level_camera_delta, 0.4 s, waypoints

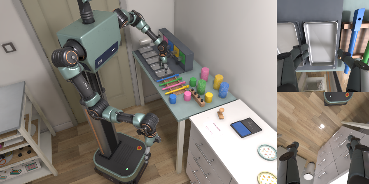R -25 987 624, 0 100 0, 48 0 88, 126, tips 0 -75 146, 12 74 147, -12 74 147. L 116 1080 1486, 2 100 0, 26 -1 -97, 77, tips 0 48 145, 12 -46 147, -12 -46 146. Base. Camera 1976, -7 66 74, 99 10 0

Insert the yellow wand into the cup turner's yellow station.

R500500500500500500500t500500500i500500500m500500500 L506488479499533498475t500491500i500519500m500519500 B500500500
